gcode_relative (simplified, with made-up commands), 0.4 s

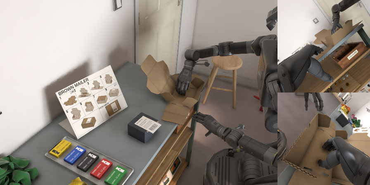R 470 -93 797, 1 0 -100, 21 98 0, 48, tips 15 19 124, 21 82 125, 4 82 125, -12 84 122, -27 85 109. L 347 179 780, 54 -40 -74, -60 44 -67, 96, tips 15 12 123, 21 -106 124, 4 -106 125, -12 -106 122, -28 -104 102. Base. Camera 388 1369 1831, 20 -78 -59, -97 -25 0

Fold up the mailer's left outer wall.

T1 G91 G1 X0.0 Y0.0 Z0.0 A0.0 B0.0 C0.0 S55.3
T2 G91 G1 X7.2 Y-9.0 Z-19.7 A-1.9 B-3.5 C4.8 S96.0
